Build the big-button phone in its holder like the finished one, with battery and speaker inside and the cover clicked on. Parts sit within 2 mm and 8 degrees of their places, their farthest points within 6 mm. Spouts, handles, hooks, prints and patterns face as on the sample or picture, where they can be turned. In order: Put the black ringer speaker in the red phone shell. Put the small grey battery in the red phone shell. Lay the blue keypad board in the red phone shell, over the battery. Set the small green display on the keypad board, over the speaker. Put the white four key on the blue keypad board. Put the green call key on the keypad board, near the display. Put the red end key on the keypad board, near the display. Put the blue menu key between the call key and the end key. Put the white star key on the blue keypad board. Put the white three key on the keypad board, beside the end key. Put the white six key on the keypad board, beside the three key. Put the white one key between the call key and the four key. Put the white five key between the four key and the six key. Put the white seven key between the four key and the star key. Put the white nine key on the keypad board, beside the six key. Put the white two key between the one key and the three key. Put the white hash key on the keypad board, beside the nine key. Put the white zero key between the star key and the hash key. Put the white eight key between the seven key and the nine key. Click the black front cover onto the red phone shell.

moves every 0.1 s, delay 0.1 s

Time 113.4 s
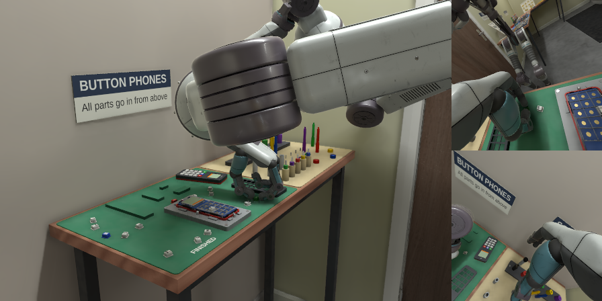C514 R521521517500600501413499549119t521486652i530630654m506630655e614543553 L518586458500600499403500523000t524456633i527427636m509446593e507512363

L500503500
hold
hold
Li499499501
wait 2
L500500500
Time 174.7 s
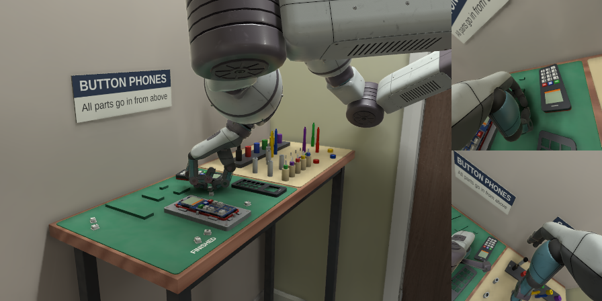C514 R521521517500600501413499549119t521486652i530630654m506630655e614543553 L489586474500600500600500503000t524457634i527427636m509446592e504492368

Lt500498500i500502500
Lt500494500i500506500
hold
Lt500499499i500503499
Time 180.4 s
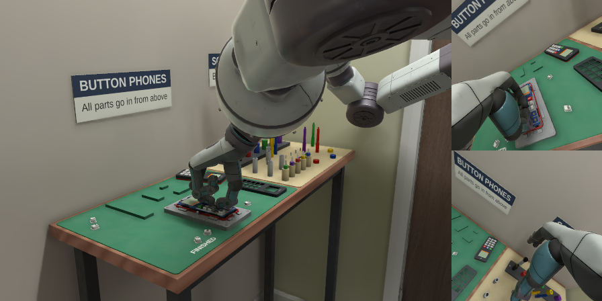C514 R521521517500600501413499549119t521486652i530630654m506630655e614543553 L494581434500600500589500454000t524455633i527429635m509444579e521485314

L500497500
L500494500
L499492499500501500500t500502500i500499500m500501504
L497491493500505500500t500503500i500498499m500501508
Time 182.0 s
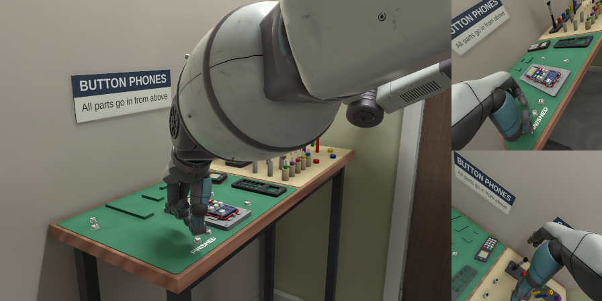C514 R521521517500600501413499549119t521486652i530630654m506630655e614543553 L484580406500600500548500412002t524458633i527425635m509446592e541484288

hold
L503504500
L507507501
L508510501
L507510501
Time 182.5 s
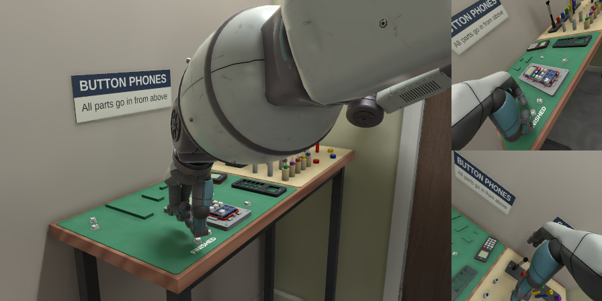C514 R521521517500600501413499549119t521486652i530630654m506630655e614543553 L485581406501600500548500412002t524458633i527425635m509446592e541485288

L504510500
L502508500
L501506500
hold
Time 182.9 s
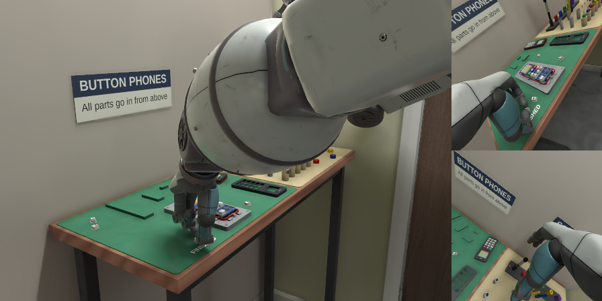C514 R521521517500600501413499549119t521486652i530630654m506630655e614543553 L487585406501600500548500412002t524458633i527425635m509446592e541486288

L500501500
hold
Lt500496500i500503500
Lt500495500i500505500
Lt500495500i501505500
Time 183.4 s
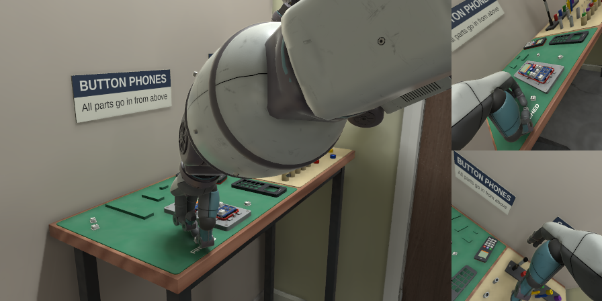C514 R521521517500600501413499549119t521486652i530630654m506630655e614543553 L487586406501600500548500412001t524457633i527426635m509446592e541486288

Lt500501500i500501500
Lt501499498i501502498
Lt501496497i501504497m500500496
hold
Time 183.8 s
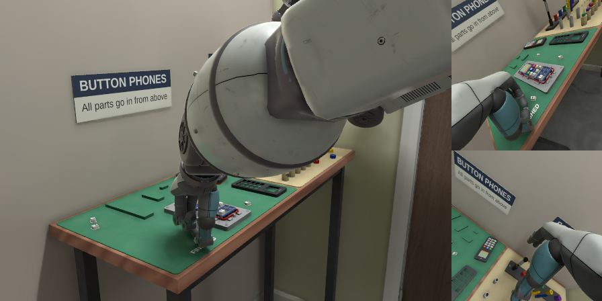C514 R521521517500600501413499549119t521486652i530630654m506630655e614543553 L487586406501600500548500412000t524456634i527429636m509446592e541486288

Li500504498m500500496
Lm500500496
Lt501495498m500500496
Lm500500496
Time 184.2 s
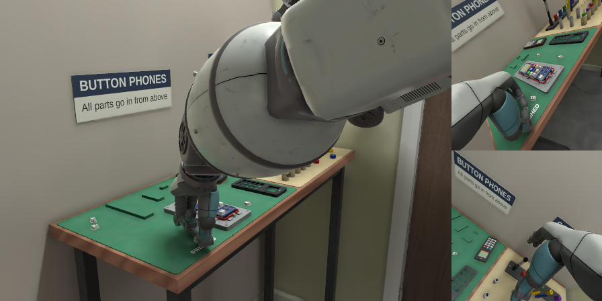C514 R521521517500600501413499549119t521486652i530630654m506630655e614543553 L487586406501600500548500412000t524456633i527428635m509446587e541486288

Lm500500496
L500498501
L500496500m500500497
L500493500
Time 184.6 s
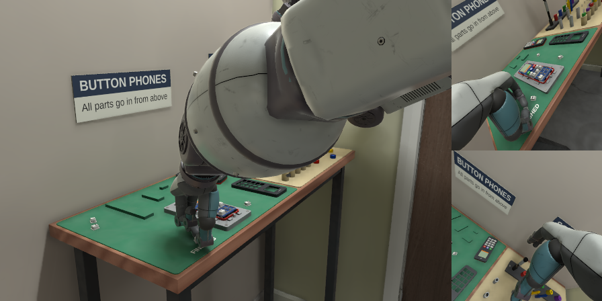C514 R521521517500600501413499549119t521486652i530630654m506630655e614543553 L487586407501600500548500412000t524456633i527428635m509446582e541486288

L500492500m500499498
L501491502500496500500
L501492503499491500500
L503493506499482500500
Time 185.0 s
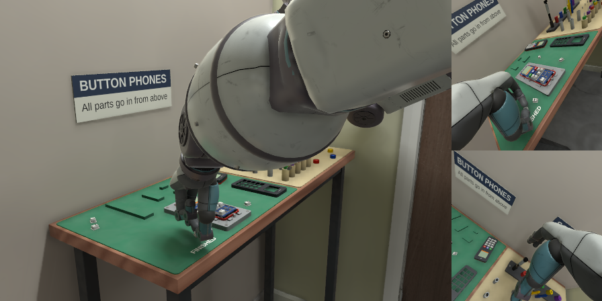C514 R521521517500600501413499549119t521486652i530630654m506630655e614543553 L487583407501600500550500413000t524456633i527428635m509445579e542485288

L504494508500475500500e498508503
L505494511500469500500e493510507
L504495512500466501500
L504494514500464501500
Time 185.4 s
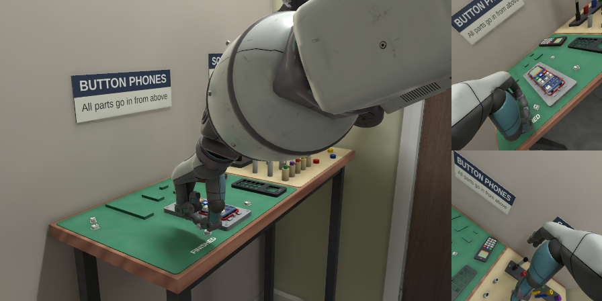C514 R521521517500600501413499549119t521486652i530630654m506630655e614543553 L489580410501600500574499433000t524456633i527428635m509445579e541488289

L505495514500462501500
L505496514499462501500
L505498514499462501500e465504544
L505498514499462500500
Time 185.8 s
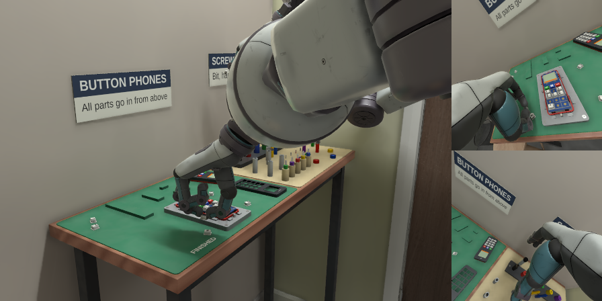C514 R521521517500600501413499549119t521486652i530630654m506630655e614543553 L490578415500600501598500479000t524456633i527428635m509445579e532490299

L505498514498461500500
L506500514498461500500e466503555
L506500514498462500500e470504555
L506500514498462499500e475507552
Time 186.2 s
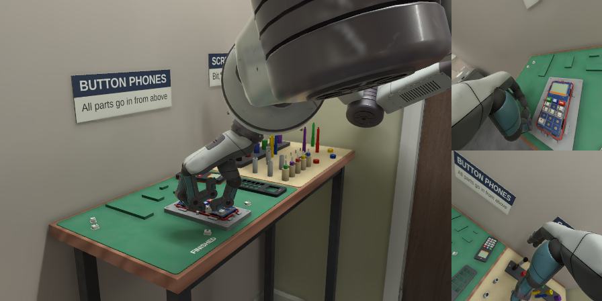C514 R521521517500600501413499549119t521486652i530630654m506630655e614543553 L492577420500600502595500532000t524456633i527428635m509445579e519492317

L506501514498462499500e479511551
L506502513498465499500e484513543
L505502511498470499500e488509536
L503502508499478499500e491499527
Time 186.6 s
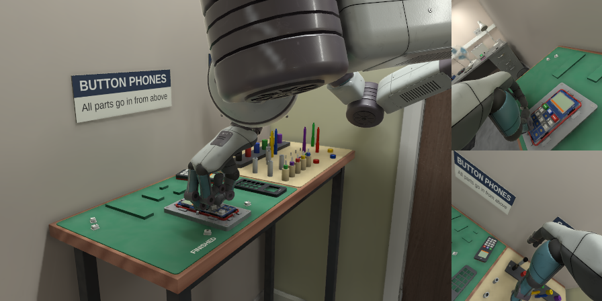C514 R521521517500600501413499549119t521486652i530630654m506630655e614543553 L494577425499600501567500574000t524456633i527428635m509445579e511496336

L502502505499485499500e493493519
L501501502499492500500e496494511
hold
hold
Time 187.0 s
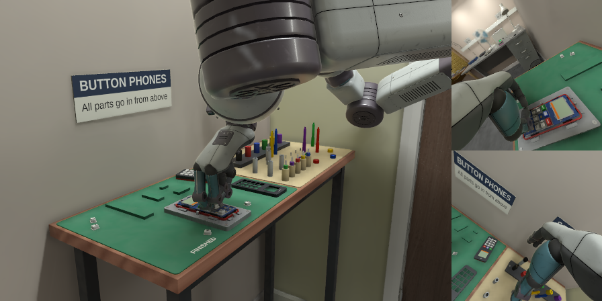C514 R521521517500600501413499549119t521486652i530630654m506630655e614543553 L495578427499600500547500588000t524456633i527428635m509445579e508495344

L500500500
L500500500500500499500
hold
hold
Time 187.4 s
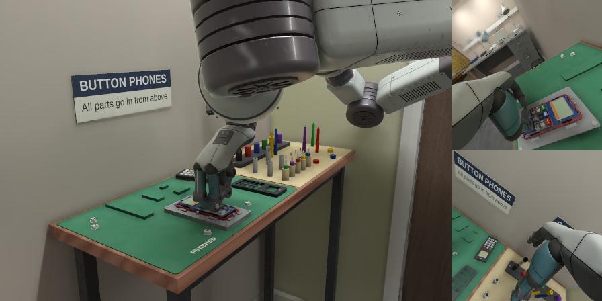C514 R521521517500600501413499549119t521486652i530630654m506630655e614543553 L495578428500600500547501588000t524456633i527428635m509445579e508495345

L501502502e499497503
L501504504e498495505
L501505504e498494506
L501505502e498493505
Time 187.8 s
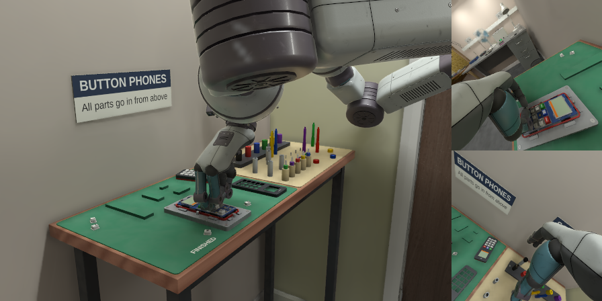C514 R521521517500600501413499549119t521486652i530630654m506630655e614543553 L495579428500600500547500588000t524456633i527428635m509445579e507494346

L500503501e499495502
Le499497502
L500501500
Lt501496498i501503498m500499499
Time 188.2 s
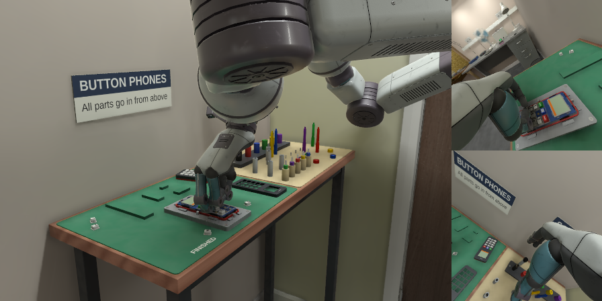C514 R521521517500600501413499549119t521486652i530630654m506630655e614543553 L495580429500600500547500588000t524456633i527428635m509445579e507492347

Lt500499499i500501499m500499500
Lt500501500i500499500m500501500
Lm500501501
hold
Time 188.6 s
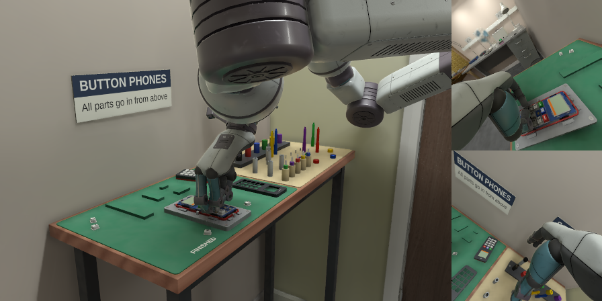C514 R521521517500600501413499549119t521486652i530630654m506630655e614543553 L495580429500600500547500588000t524456633i527428635m509445579e507492347

Lm500501506
Lm500501508
Lm500501509
L500499500m500499507
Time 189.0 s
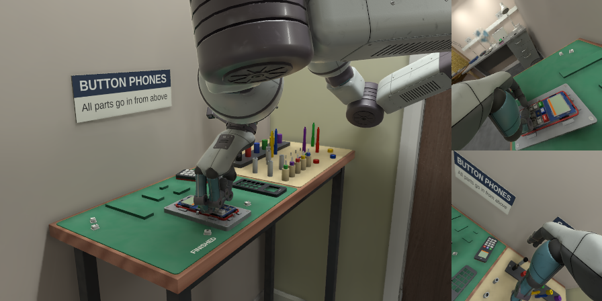C514 R521521517500600501413499549119t521486652i530630654m506630655e614543553 L495580429500600500547500588000t524457633i527428635m509446586e507492347

L500497500
L500494500m500499503
L500492500
L502491503500502500500t500502500i500497500
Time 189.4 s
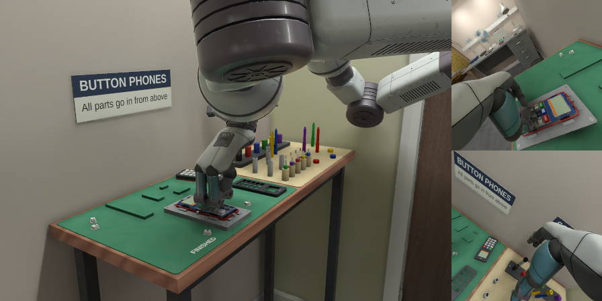C514 R521521517500600501413499549119t521486652i530630654m506630655e614543553 L495579429500600500547500588000t524457633i527428635m509445592e507492347

L507493507500506500500
L516496516500513500500
L527500526500522500500e496497516
L533503532500527500500e495497522
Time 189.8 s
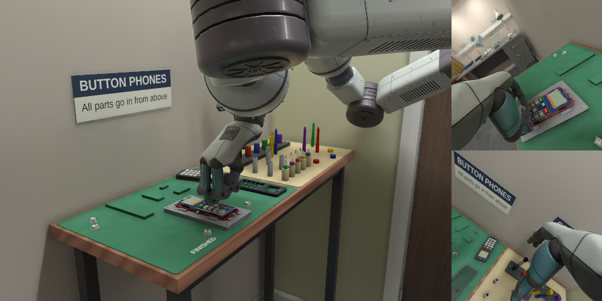C514 R521521517500600501413499549119t521486652i530630654m506630655e614543553 L500576433500600500557500582003t524458633i527425635m509445593e507491348

L533505532500527500500e495497522
L527507526501522500500e497501519
L518508518501515500500
L510507509501508500500
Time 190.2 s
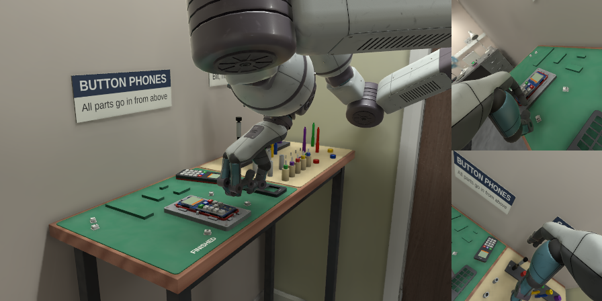C514 R521521517500600501413499549119t521486652i530630654m506630655e614543553 L512579445499600500582501558003t524459633i527425635m509445593e505490357

hold
L501501500500501499500
hold
L500500500500500500500
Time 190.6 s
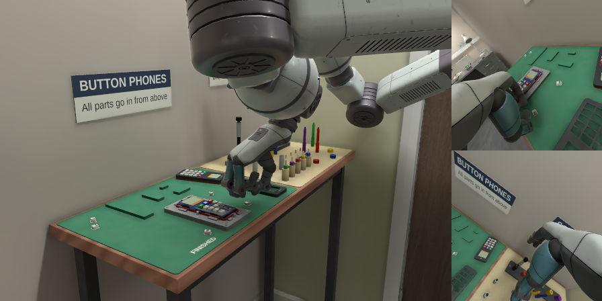C514 R521521517500600501413499549119t521486652i530630654m506630655e614543553 L513580446500600500585500553003t524459633i527425635m509445593e505491359

hold
hold
L499503503
L498507506
L498510508
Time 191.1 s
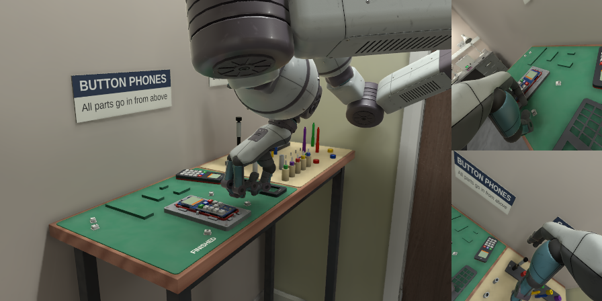C514 R521521517500600501413499549119t521486652i530630654m506630655e614543553 L513581447500600500584500554003t524459633i527425635m509445593e505491359

L498510506
L499509504
L499508502
L500506501
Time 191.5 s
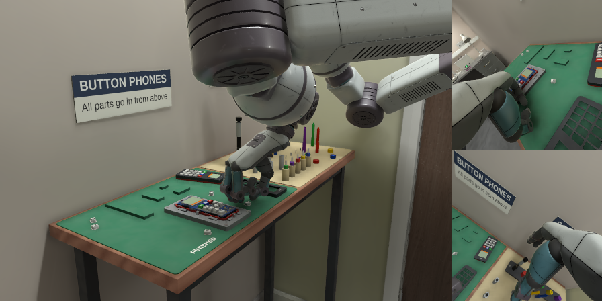C514 R521521517500600501413499549119t521486652i530630654m506630655e614543553 L512585449500600500584500554003t524459633i527425635m509445593e504494362

hold
L500501500
hold
Lt500496500i500503500
Lt500494500i500505500
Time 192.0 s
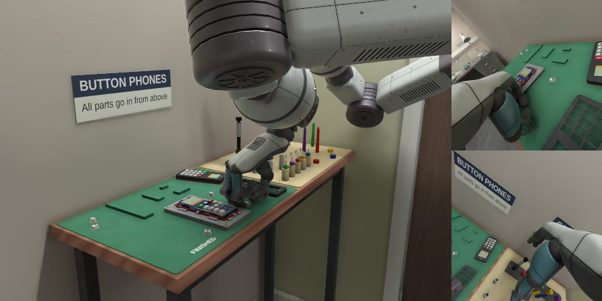C514 R521521517500600501413499549119t521486652i530630654m506630655e614543553 L512586449500600500584500554003t524458633i527425635m509445593e504495363

Li500505500
Lt500496500i500505500
Lt500500499i500502499
Lt501497497i501504497m500500497
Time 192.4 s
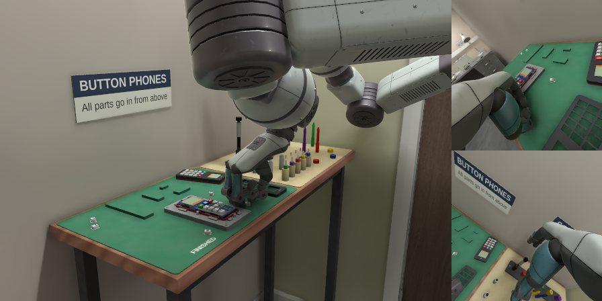C514 R521521517500600501413499549119t521486652i530630654m506630655e614543553 L512586449500600500584500554000t524455634i527428637m509445593e504495362

L500501500t501496497m500501496
Lm500500496
Lt501494498i501505498m500500496
Lm500500496
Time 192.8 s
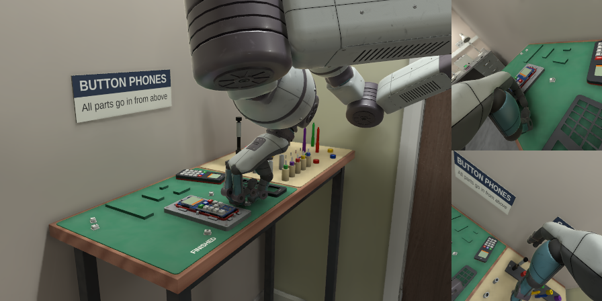C514 R521521517500600501413499549119t521486652i530630654m506630655e614543553 L512586449500600500584500554000t524455633i527428636m509446588e504495363

Lm500500496
hold
Lm500500496
hold
